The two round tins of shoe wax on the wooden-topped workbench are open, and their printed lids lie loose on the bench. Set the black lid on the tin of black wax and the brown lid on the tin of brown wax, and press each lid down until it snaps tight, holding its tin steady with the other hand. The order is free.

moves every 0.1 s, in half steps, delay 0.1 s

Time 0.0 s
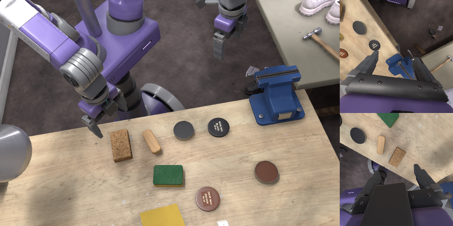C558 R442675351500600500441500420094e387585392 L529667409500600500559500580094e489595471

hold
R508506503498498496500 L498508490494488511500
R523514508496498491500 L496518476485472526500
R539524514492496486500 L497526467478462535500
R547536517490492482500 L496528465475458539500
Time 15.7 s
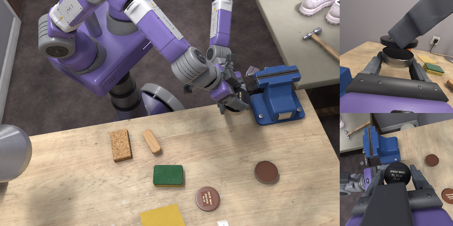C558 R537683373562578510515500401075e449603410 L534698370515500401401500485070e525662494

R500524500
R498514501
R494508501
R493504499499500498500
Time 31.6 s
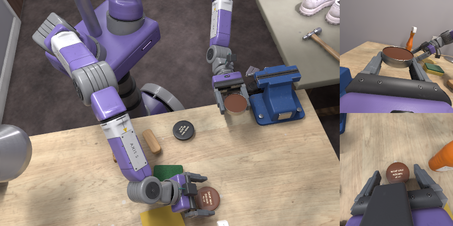C558 R509723309570571511515500401094e439642361 L534698370515500401401500485071e525662494

R507520501
R504508500
hold
hold
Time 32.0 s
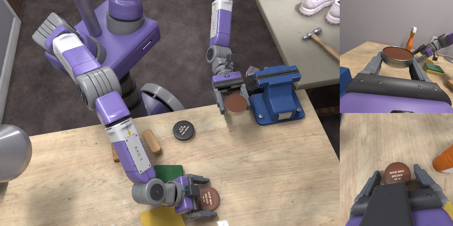C558 R511727309570571510515500401094e440647360 L534698370515500401401500485071e525662494

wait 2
R501500502500500500460
R501500502500500500460
R500500500500500500460
hold
R500500500500500500460
R500500500500500500460
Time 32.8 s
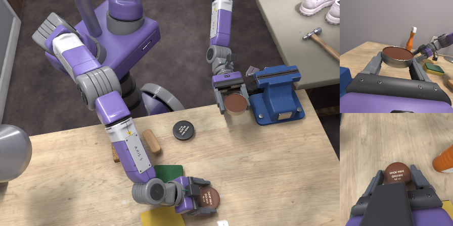C558 R511727309570571510515500401076e440646360 L534698370515500401401500485071e525662494

R500500500500500500490
R500500500500500500490
R503486507500500500490
R508462518
R516444537
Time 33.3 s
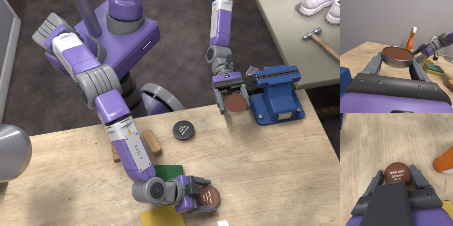C558 R511723311570571510515500401076e441642362 L534698370515500401401500485071e525662494

R522436556499500503500
R527434567500500504500
R527434569501500506500
R526434570
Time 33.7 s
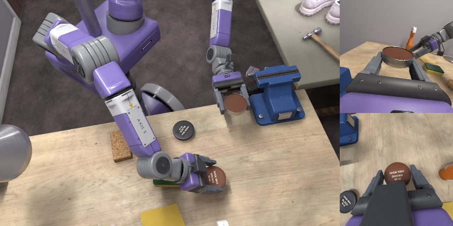C558 R516711323569572510514500401076e443629369 L534698370515500401401500485071e525662494

R528434571500498504500
R529436572500498504500
R530438574500500504500
R530440574500500504500
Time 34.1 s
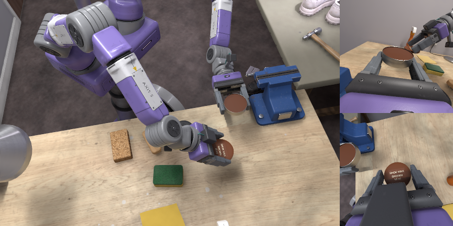C558 R522696339566574510515500401076e444614381 L534698370515500401401500485071e525662494

R530442574500500504500
R531446576500500504500
R533450582500500504500
R533462582500500504500e501476552
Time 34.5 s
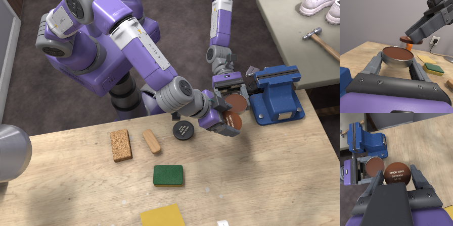C558 R530682358564577509514500401076e444602398 L534698370515500401401500485071e525662494

R534480583
R528502571499498503500
R520524546
R509528522
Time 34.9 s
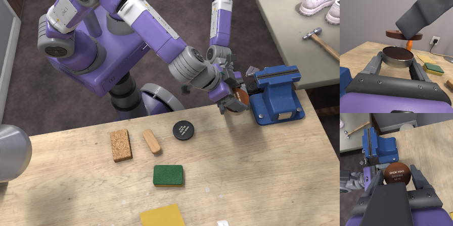C558 R536681372562578509515500401076e445600405 L534697370515500401401500485071e525662494

R503514507
hold
hold
hold
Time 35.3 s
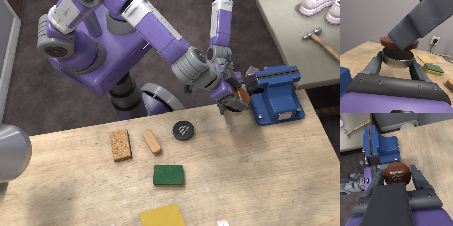C558 R536684373562578509515500401076e447601406 L534697370515500401401500485071e525662494

hold
R499512498
R500524500
R502524499
R500516500
